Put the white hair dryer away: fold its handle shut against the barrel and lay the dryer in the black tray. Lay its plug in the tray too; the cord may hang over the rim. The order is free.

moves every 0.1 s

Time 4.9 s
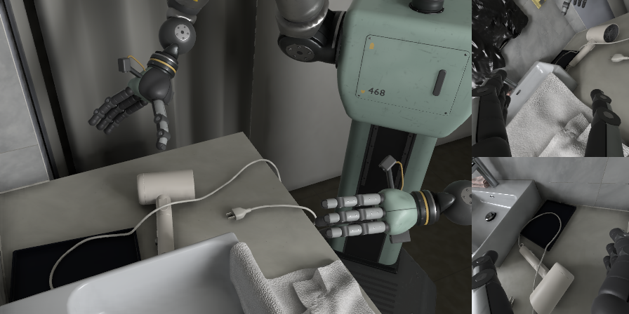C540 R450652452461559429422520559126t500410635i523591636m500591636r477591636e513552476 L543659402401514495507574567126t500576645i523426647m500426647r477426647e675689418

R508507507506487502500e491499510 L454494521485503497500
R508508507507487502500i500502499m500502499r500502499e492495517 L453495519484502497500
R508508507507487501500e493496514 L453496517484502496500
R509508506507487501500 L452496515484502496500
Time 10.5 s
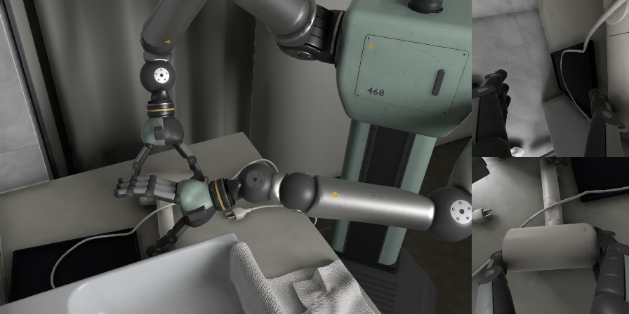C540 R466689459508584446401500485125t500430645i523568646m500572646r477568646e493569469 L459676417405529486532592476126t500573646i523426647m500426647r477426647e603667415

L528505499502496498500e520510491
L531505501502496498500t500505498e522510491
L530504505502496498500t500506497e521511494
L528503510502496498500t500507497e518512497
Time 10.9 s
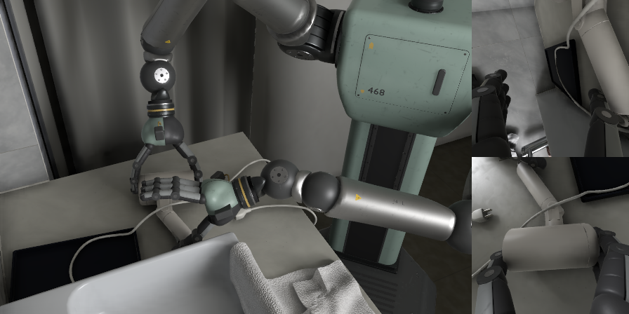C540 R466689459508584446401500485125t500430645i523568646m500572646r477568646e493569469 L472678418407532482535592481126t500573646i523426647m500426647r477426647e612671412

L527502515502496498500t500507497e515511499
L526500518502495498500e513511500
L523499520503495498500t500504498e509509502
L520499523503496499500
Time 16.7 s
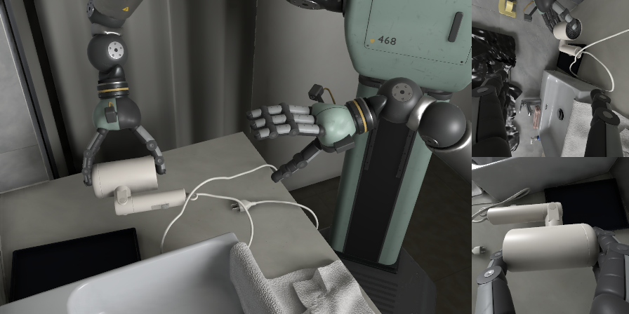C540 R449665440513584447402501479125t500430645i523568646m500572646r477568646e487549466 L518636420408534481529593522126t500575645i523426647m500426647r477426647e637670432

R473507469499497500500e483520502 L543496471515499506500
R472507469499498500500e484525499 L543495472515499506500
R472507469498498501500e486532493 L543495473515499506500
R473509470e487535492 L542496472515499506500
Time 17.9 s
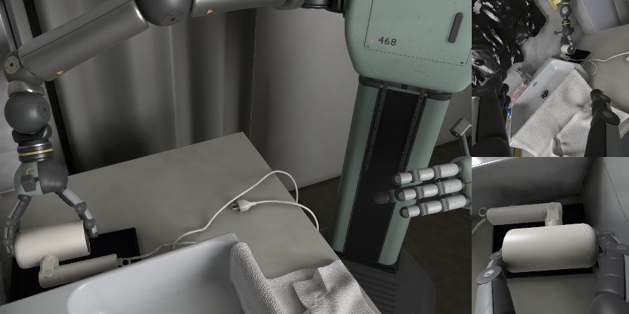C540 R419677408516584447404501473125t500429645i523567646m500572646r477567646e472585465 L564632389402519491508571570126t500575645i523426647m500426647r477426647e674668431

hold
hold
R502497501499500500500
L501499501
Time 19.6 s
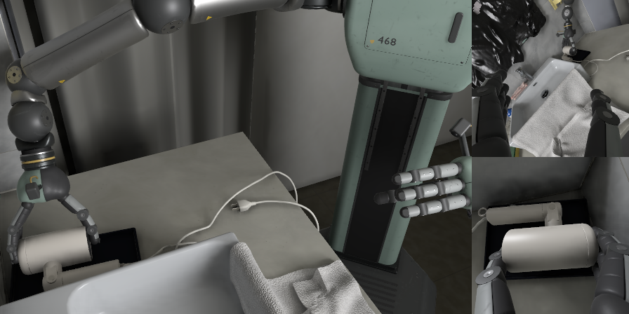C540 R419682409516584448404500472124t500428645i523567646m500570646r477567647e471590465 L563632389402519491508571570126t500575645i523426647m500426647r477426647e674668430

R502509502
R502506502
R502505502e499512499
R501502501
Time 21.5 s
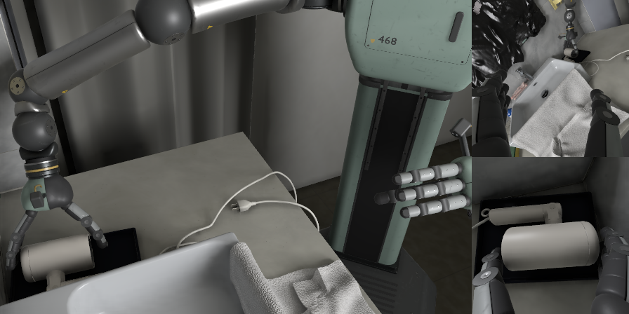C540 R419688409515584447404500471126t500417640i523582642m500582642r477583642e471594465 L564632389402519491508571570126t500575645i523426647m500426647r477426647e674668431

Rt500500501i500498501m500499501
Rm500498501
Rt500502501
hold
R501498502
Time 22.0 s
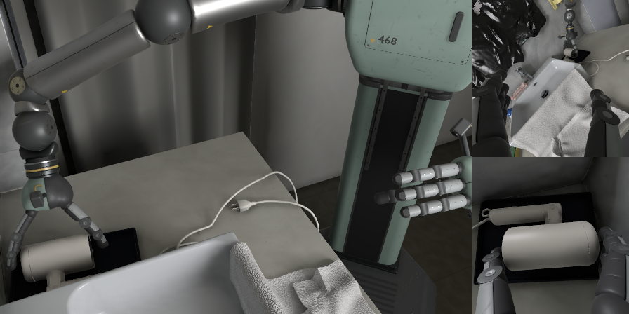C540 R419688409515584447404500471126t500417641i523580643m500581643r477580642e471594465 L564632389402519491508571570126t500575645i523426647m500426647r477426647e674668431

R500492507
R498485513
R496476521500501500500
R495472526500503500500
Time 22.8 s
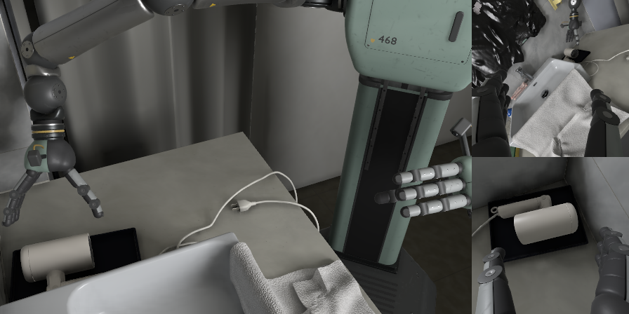C540 R416677423504581442400498491126t500418641i523580643m500581643r477581642e475579462 L564632389402519491508571570126t500575645i523426647m500426647r477426647e674668431

R502501511497518501500 L501499501
R502501511497518501500e509486494
R502500511496518501500
R503500511497517501500
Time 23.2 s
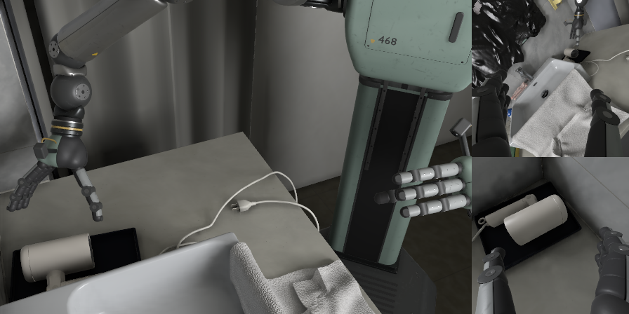C540 R416677427486578439402497518126t500418641i523580643m500581643r477581642e480572459 L564632389402519491508571570126t500575645i523426647m500426647r477426647e674668430

R503500510497518501500
R502500509497518501500
R502501510496518501500
R502501510496517501500
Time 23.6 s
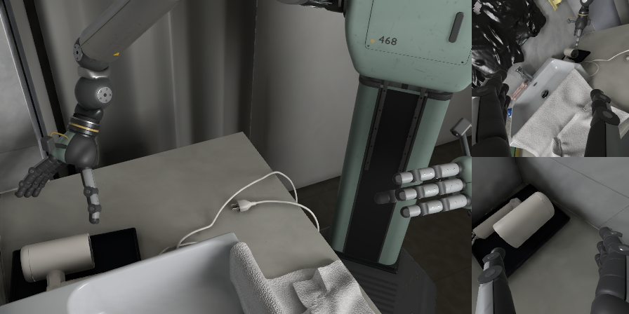C540 R416678431469575441410497544126t500418641i523580643m500581643r477581642e484568456 L564632389402519491508571570126t500575645i523426647m500426647r477426647e674668430

R503500510497517501500e513497489
R503500509498515501500e516501485
R502500508498513501500e515503486
R502500506498511500500e513503488
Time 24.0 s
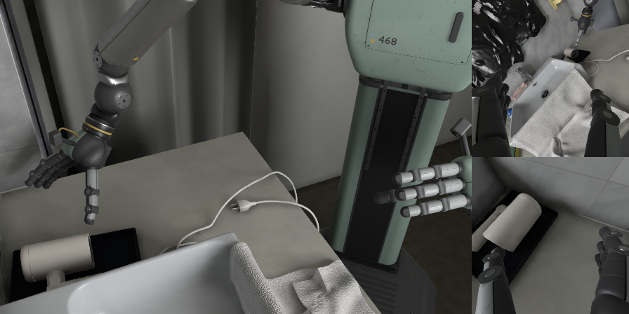C540 R416679435455572447423499564126t500418641i523580643m500581643r477581642e490567451 L564632389402519491508571570126t500575645i523426647m500426647r477426647e674668430

R501500504498506500500e509504491
R501499502e504502496
hold
hold
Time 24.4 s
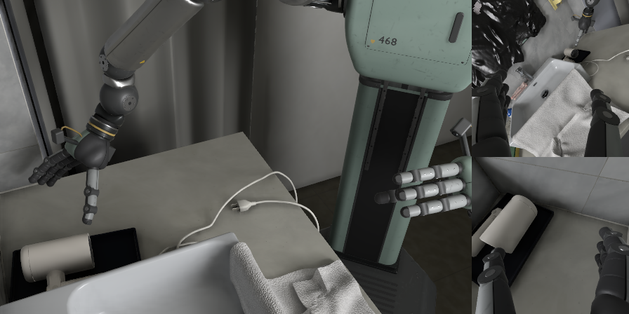C540 R417679436452571448427500568126t500418641i523580643m500581643r477581642e492568449 L564632389402519491508571570126t500575645i523426647m500426647r477426647e674668430

hold
R501496500e501498499 L501496501e498497499
R500491501e501493499 L501491501e498491499
R500485501e501486499 L501485501e499485500
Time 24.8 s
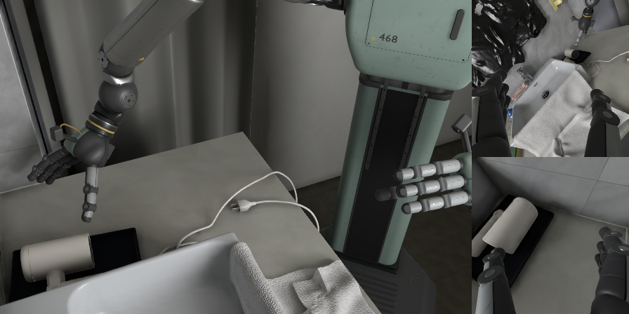C540 R416677436452571448426500568126t500418641i523580643m500581643r477581642e492566449 L564630389402519491508571570126t500575645i523426647m500426647r477426647e674666430

R501479501e501481499 L501480501e499480499
R501475501e502477499 L501475501e499478497
R501473501e503476499 L502473501e499477495
R501475501e502477499 L502476501e499478496
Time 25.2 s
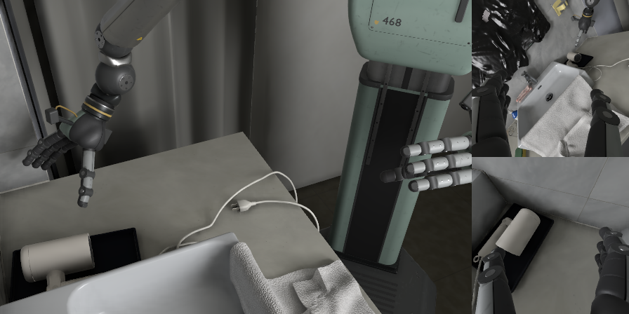C540 R416667436452571448426500568126t500418641i523580643m500581643r477581642e493557449 L564620389402519491508571570126t500575645i523426647m500426647r477426647e674657429

R501479501e501480499 L501480500e499480499
R501480501e500481499 L501480500e499480500
R501479500e501480499 L501479501e499479499
R501478501e501480499 L501478501e499479499
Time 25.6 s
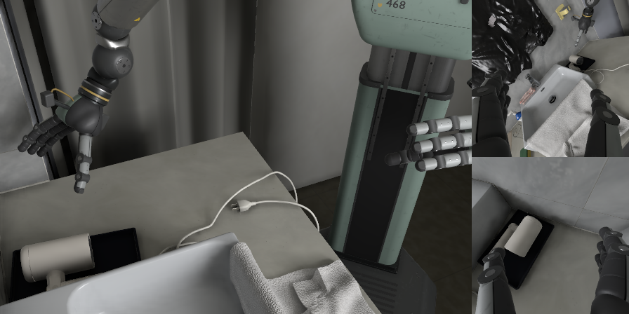C540 R417657436452571448426500568126t500418641i523580643m500581643r477581642e493548449 L564610389402519491508571570126t500575645i523426647m500426647r477426647e674648429

R501478501e501480499 L501478501e499479499
R501480501e500480499 L501480501e499480500
R501480500e500481499 L501480501e499480500
R501479501e500480499 L501480501e499480500
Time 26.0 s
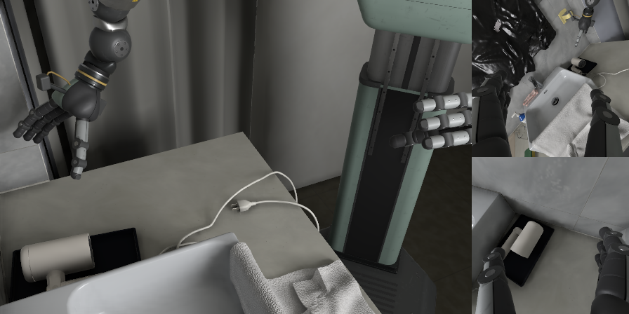C540 R417649436452571448426500568126t500418641i523580643m500581643r477581642e493539449 L564602389402519491508571570126t500575645i523426647m500426647r477426647e674639429

R501478501e501479499 L501479501e499479499
R501478501e501480499 L501479501e499479499
R501479501e501480499 L502479501e499479499
R501479501e501480499 L502479501e499479499
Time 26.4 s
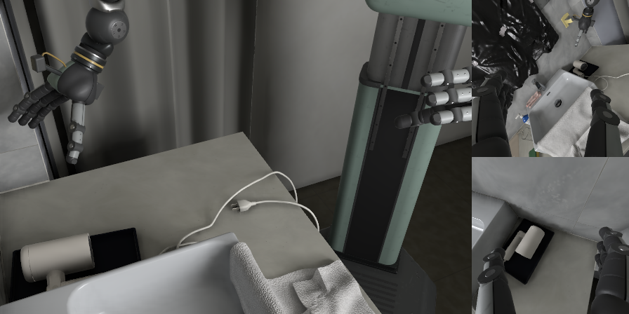C540 R417640436452571448426500568126t500418641i523580643m500581643r477581642e493530449 L564593389402519491508571570126t500575645i523426647m500426647r477426647e674630429

R501481501e500482499 L501481501e499480500
R501484501e499484499 L501485501e500482503
R500489501e499489499 L501490501e500487503
Re500496499 Le499495501
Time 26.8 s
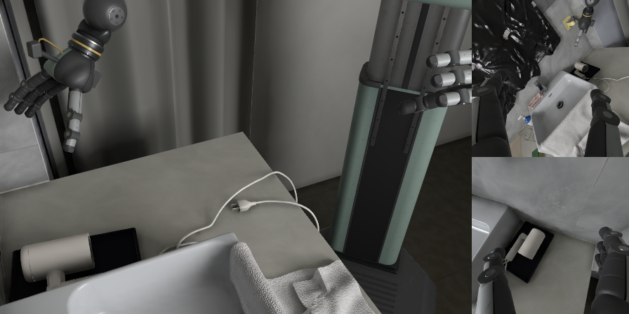C540 R416634436452571448426500568126t500418641i523580643m500581643r477581642e492523449 L564587389402519491508571570126t500575645i523426647m500426647r477426647e674623430

R501499501
hold
hold
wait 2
Rt500502501i500505497m500499501r500505498
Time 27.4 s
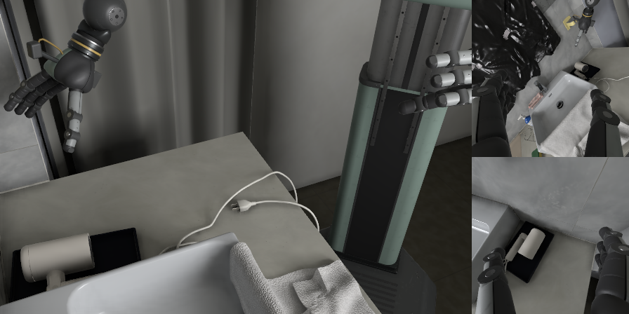C540 R416634436452571448426500568126t500418641i523580643m500581643r477581642e492523449 L564587389402519491508571570126t500575645i523426647m500426647r477426647e674623431

Rt500504502i500513493m500496502r500511495
Rt500506503i500515491m500494503r500517490
Ri500517489r500517488
Rt500504502m500496502r500512491
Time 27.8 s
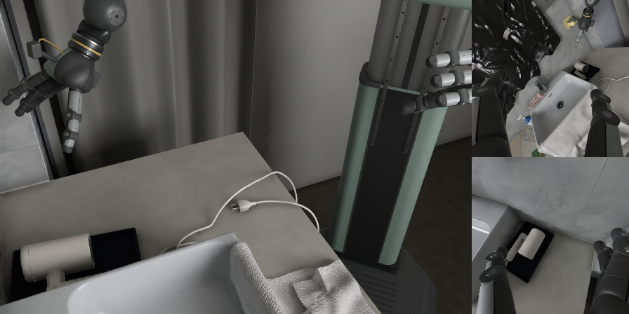C540 R416634436452571448426500568126t500421643i523593636m500577645r477593636e492523449 L564587389402519491508571570126t500575645i523426647m500426647r477426647e674623430

Ri500507494m500498501
hold
hold
Re504504495
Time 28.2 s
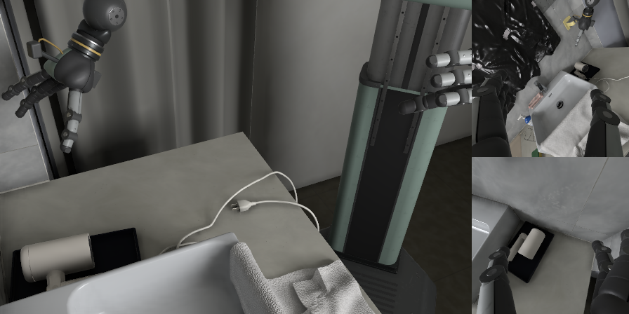C540 R416634436452571448426500568126t500424645i523601630m500574646r477602629e492523449 L564587389402519491508571570126t500575645i523426647m500426647r477426647e674623430

R501499501i500501500e514518483
R502500501e523532474
R502500501e527541473
R502500501500500500500e526543478
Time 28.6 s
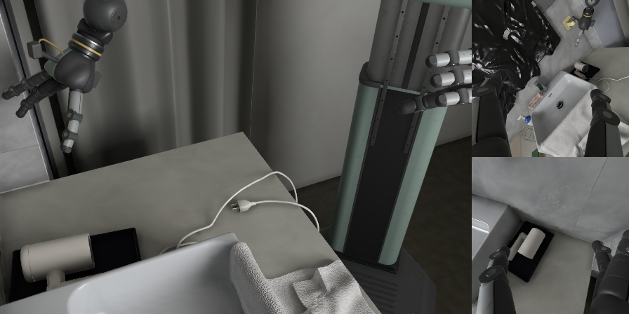C540 R416634436452571448426499568126t500425645i523603629m500574646r477602629e500535440 L564587389402519491508571570126t500575645i523426647m500426647r477426647e674623431

Re524544483
R501500502e522546487
R500499502500500500500e521548491
R500500502e519547495
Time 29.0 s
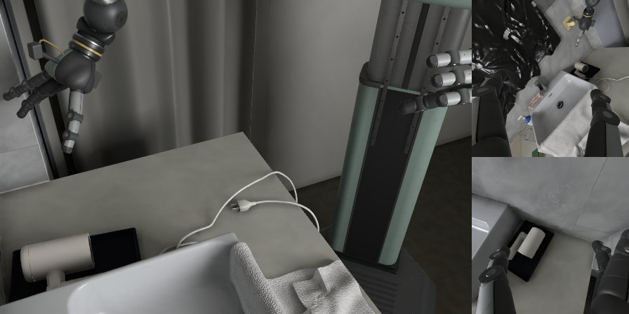C540 R416634436452571449426499568126t500425645i523603629m500574646r477602629e510555434 L564587389402519491508571570126t500575645i523426647m500426647r477426647e674623431

R501500502e517547500
Re516548504
R501500502e515548507
Re513546511
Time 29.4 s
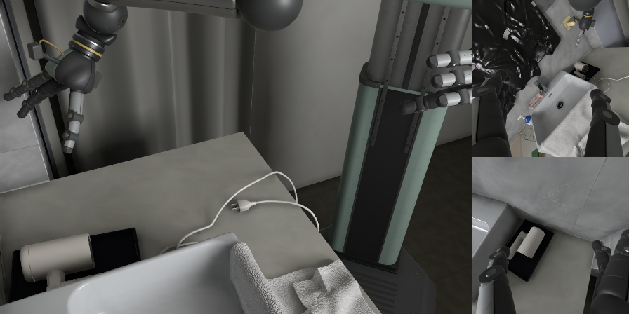C540 R416634436452571449426499568126t500425645i523603629m500574646r477602629e516576436 L564587389402519491508571570126t500575645i523426647m500426647r477426647e674623431

Re511544514
R500499502e509543518
R500499503500501500500e508541520
Re507538522
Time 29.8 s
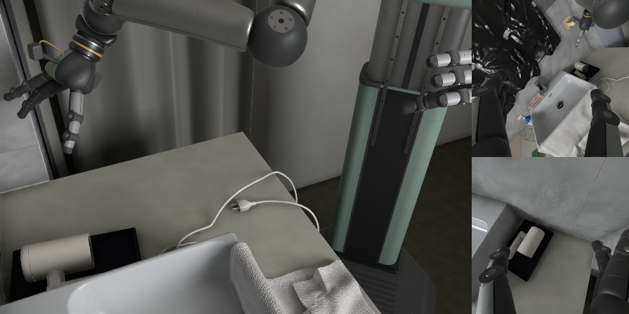C540 R416634436452571449427499568126t500425645i523603629m500574646r477602629e520595443 L564587389402519491508571570126t500575645i523426647m500426647r477426647e674623431

Re506534523
Re506531524
R500498503e506526522
Re507522520
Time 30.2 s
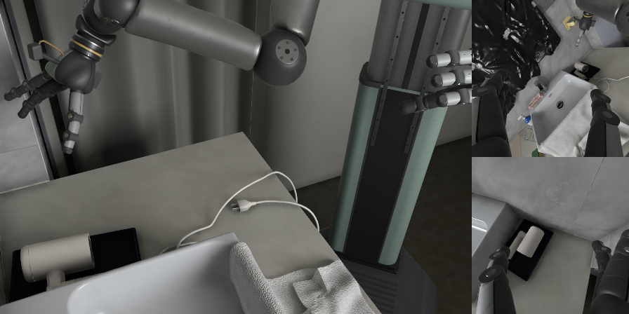C540 R416634436452571449427499568126t500425645i523603629m500574646r477602629e523609454 L564587389402519491508571570126t500575645i523426647m500426647r477426647e674623430

R501499502e508517517
R501499502499500500500e508514513
Re508511512
hold
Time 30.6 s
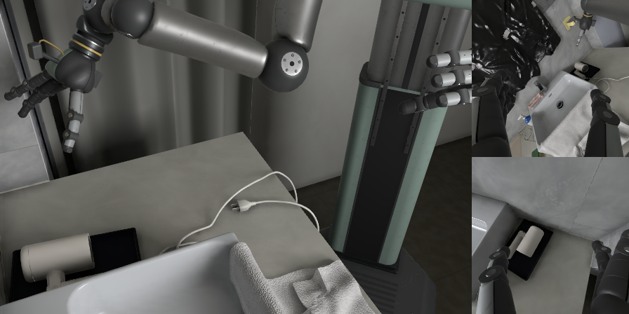C540 R416634436452571449427499568126t500425645i523603629m500574646r477602629e525617462 L564587389402519491508571570126t500575645i523426647m500426647r477426647e674623430

hold
hold
hold
Re502503504
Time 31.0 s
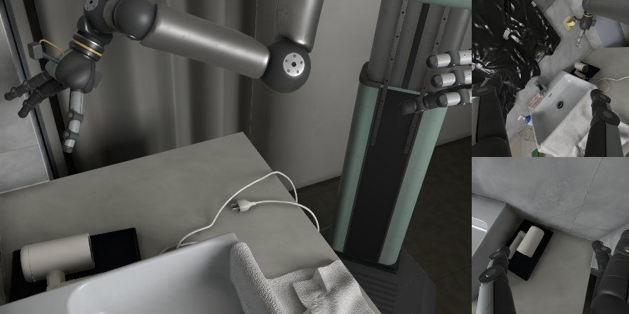C540 R417634436452571448427500568126t500425645i523603629m500574646r477602629e526617462 L564587389402519491508571570126t500575645i523426647m500426647r477426647e674623431

Re504507508
Re505508510
Re505506508
R501499501500500500500e505505507
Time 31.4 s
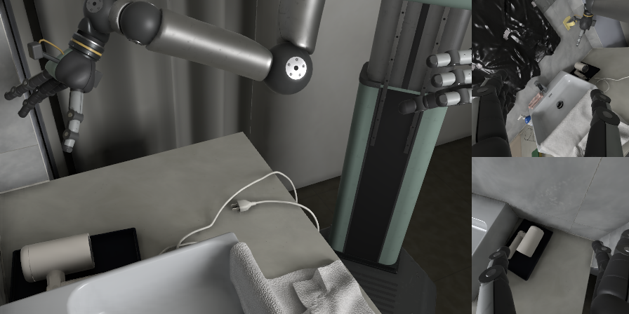C540 R416634436452571449427499568126t500425645i523603629m500574646r477602629e528621466 L564587389402519491508571570126t500575645i523426647m500426647r477426647e674623430

Re504505507
hold
Re503504506
R501499501
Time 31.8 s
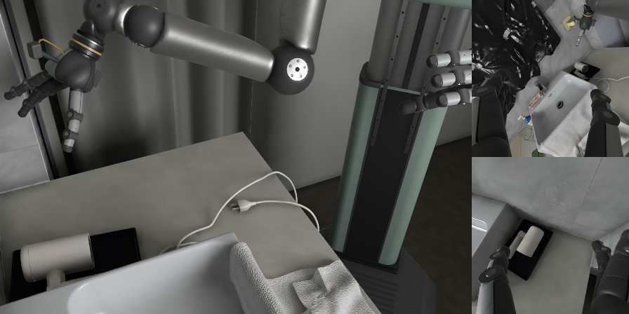C540 R416633436452571449427499568126t500425645i523603629m500574646r477602629e529623469 L564587389402519491508571570126t500575645i523426647m500426647r477426647e674623431

Re500504506
hold
Rt500501500m500499500e497504507
R510504502500501500500t500505500m500495500
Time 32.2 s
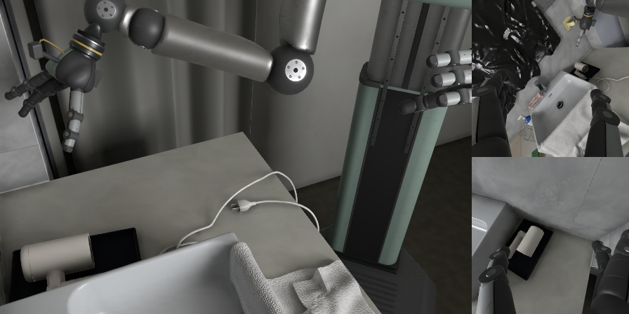C540 R417633436452571449427499568126t500425645i523603629m500574646r477602629e529624472 L564587389402519491508571570126t500575645i523426647m500426647r477426647e674623431

R523511506501503499500t500508500m500492500
R535515507501505498500t500510500m500490500
R541517508502506498500t500511500m500490500
R544519509502507498500t500509500m500489500
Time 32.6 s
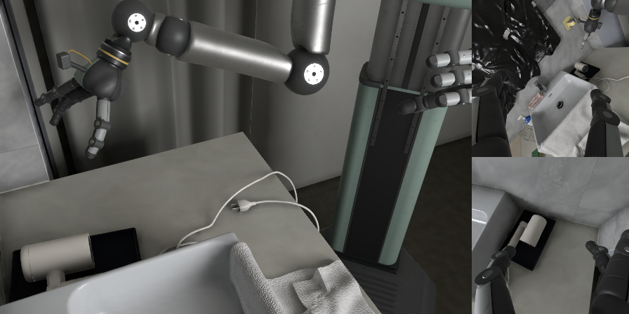C540 R430640438450573454431500573110t500435645i523603629m500563647r477602629e541631484 L564587389402519491508571570126t500575645i523426647m500426647r477426647e674623430

R543520509502507498500t500507500m500489500
R544521509502507498500t500506500m500489500
R542519509502506498500t500506500m500489500
R542519508502506498500t500507500m500488500e480498584
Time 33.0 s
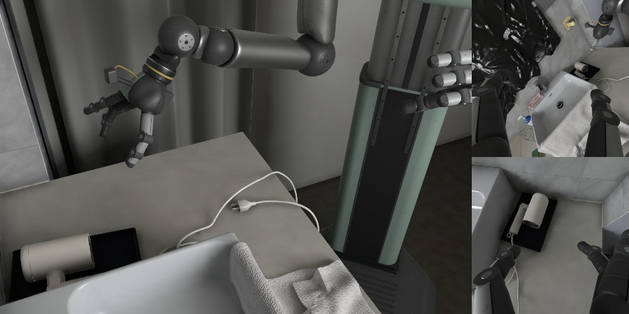C540 R449649442448576461439499580089t500443645i523603629m500550647r477602629e547637516 L564587389402519491508571570126t500575645i523426647m500426647r477426647e674623430

R541518506501506498500t500508500m500488500e458488581
R538518505501505498500t500508500m500488500e445481563
R533515504501504498500t500509500m500489500e441479538
R531513502501503498500t500509500m500495500
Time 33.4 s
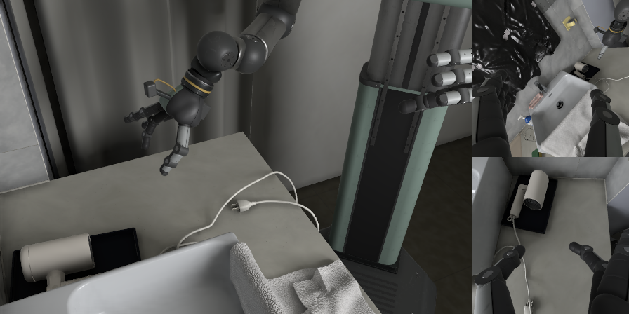C540 R466657445447578467446500584068t500451645i523603629m500536647r477602629e524629545 L564587389402519491508571570126t500575645i523426647m500426647r477426647e674623431

R529511501501503498500t500509500m500496500
R527510502501503498500t500509500
R523508502501503498500t500509500
R523508501501503498500t500502499m500495499e435461470
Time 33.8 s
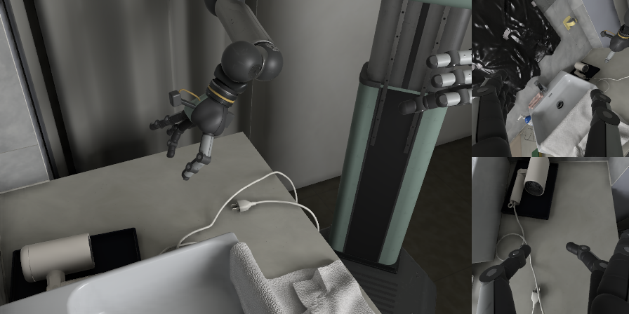C540 R477663446448580470450500587055t500460646i523603629m500533647r477602629e492615543 L564587389402519491508571570126t500575645i523426647m500426647r477426647e674623430

R523508502502503498500t500515497i500498502m500475493r500498502
R524508503502503498500t500502499i500500499m500499500r500501500
R526508502501503498500t500503500m500501501
R528509503501503498500t500499501m500513503
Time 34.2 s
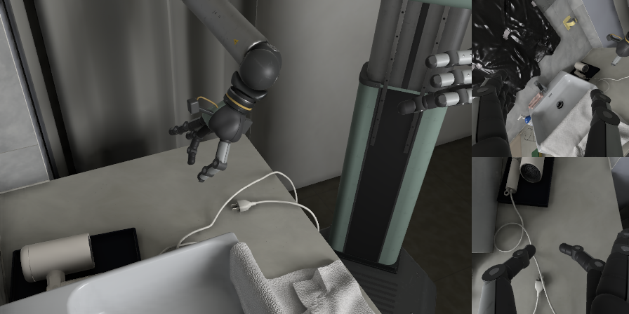C540 R486668448448582475455499589040t500467644i523600631m500524646r477603629e472599529 L564587389402519491508571570126t500575645i523426647m500426647r477426647e674623431

R531512503501503498500i500504496
R537518503501503498500i500504496
R539521504501503498500e502506458
R535521504501503498500e506508449
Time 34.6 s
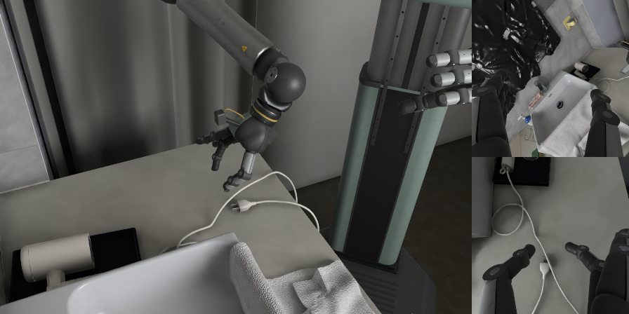C540 R497675450448583479459498591047t500466645i523599632m500531647r477603629e470597514 L564587389402519491508571570126t500575645i523426647m500426647r477426647e674623431

R529519503e510509452
R523517504e512509465
R516512504e511508478
R508505503
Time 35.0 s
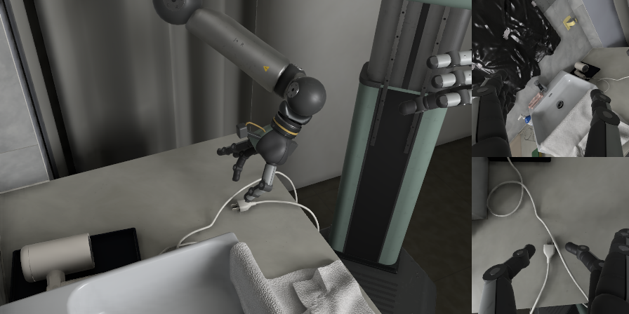C540 R509683451449584480461498592047t500466645i523599632m500531647r477603629e474600497 L564587389402519491508571570126t500575645i523426647m500426647r477426647e674623431

hold
hold
hold
R505499497
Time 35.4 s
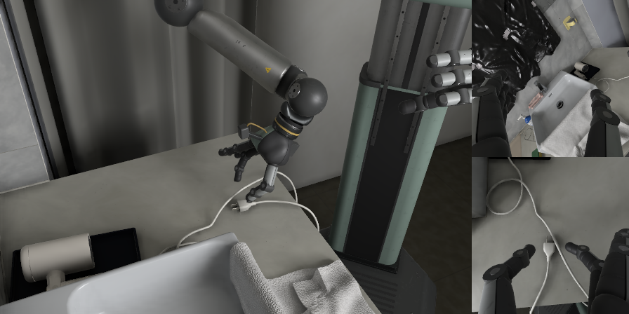C540 R509684451449584480461498592047t500466645i523599632m500531647r477603629e474601497 L564587389402519491508571570126t500575645i523426647m500426647r477426647e674623431

R510498493501499501500
R513498490501498501500
R513500491501498500500
R512505494501499500500
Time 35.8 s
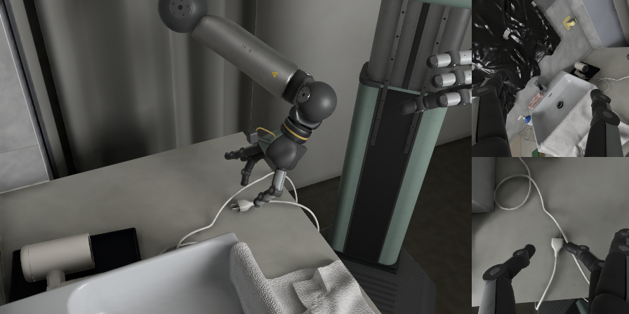C540 R513683448449584480459497591047t500466645i523599632m500531647r477603629e477603493 L564587389402519491508571570126t500575645i523426647m500426647r477426647e674623431

R511510499
R507512502
R504513503
R501514504
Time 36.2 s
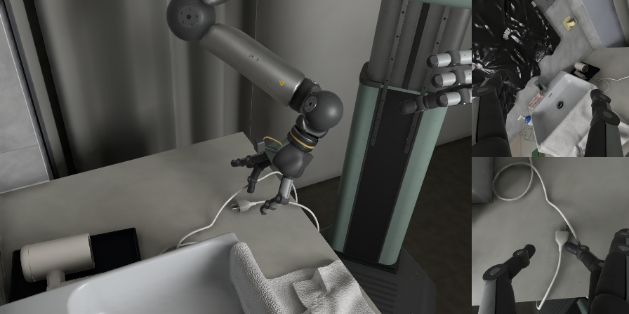C540 R517689447449584481459496591047t500466645i523599632m500531647r477603629e481607493 L564587389402519491508571570126t500575645i523426647m500426647r477426647e674623431

R497514506
R493511507
R490508509
R490506507
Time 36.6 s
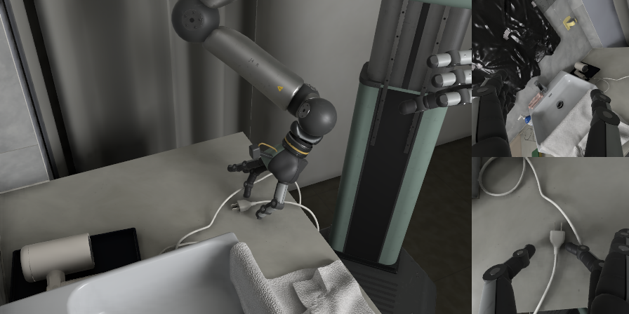C540 R515694449449584481459496591047t500466645i523599632m500532647r477603629e482610499 L564587389402519491508571570126t500575645i523426647m500426647r477426647e674623431

R490505504
R491504502
R491505502
R493505502
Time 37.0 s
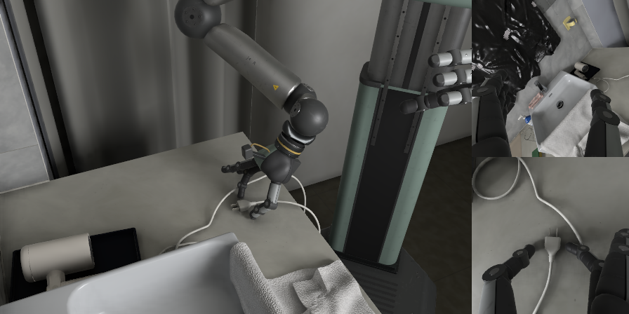C540 R511695450450584479458497591048t500466645i523599632m500532647r477603629e483612506 L564587389402519491508571570126t500575645i523426647m500426647r477426647e674623431

hold
hold
hold
R497504502
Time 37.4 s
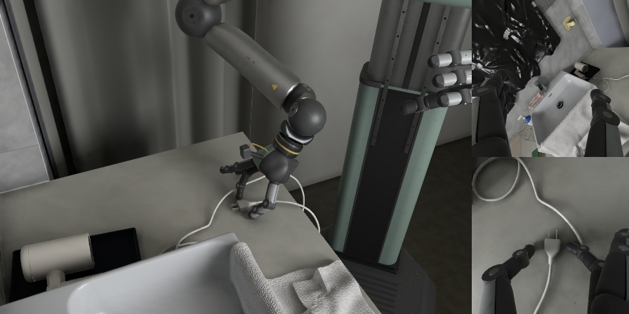C540 R510695450450584479458498591048t500466644i523599632m500532647r477603629e483612507 L564587389402519491508571570126t500575645i523426647m500426647r477426647e674623431

hold
hold
R496501503t500501501i500504497m500499500
R494499503t500504501m500495500
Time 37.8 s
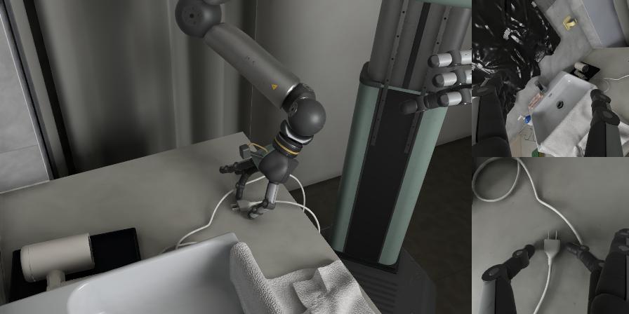C540 R510695450450584479458498591048t500466645i523599632m500531647r477603629e482612508 L564587389402519491508571570126t500575645i523426647m500426647r477426647e674623431

Rt500505500
Rt500505500m500495500
R500500502t500505500m500495500
Rt500505500m500495500
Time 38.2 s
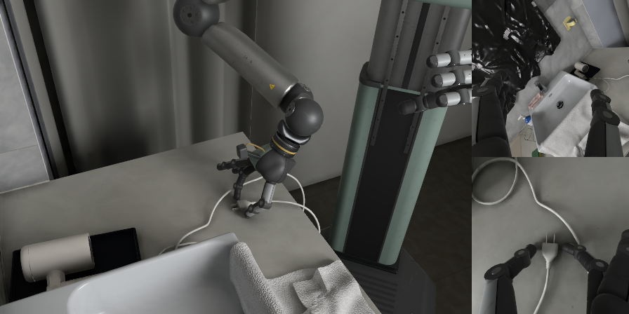C540 R509695450449584480459497591039t500469645i523603629m500526647r477603629e482612508 L564587389402519491508571570126t500575645i523426647m500426647r477426647e674623431

Rt500505500m500495500
Rt500506500m500495500
Rt500506500m500495500
Rt500506500m500495500
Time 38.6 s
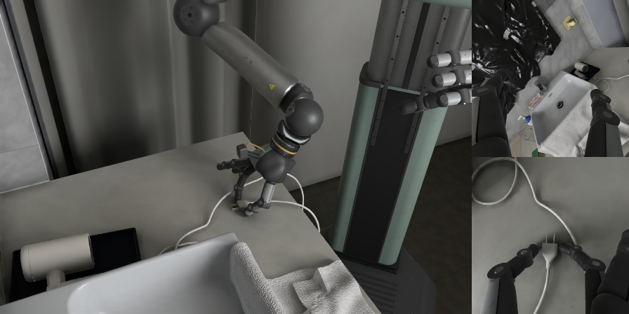C540 R508695450449584480459497591029t500473645i523603629m500520647r477603629e482612508 L564587389402519491508571570126t500575645i523426647m500426647r477426647e674623431

Rt500506500m500495500
Rt500506500m500495500
Rt500506500m500495500
Rt500508497i500499501m500490496r500498502
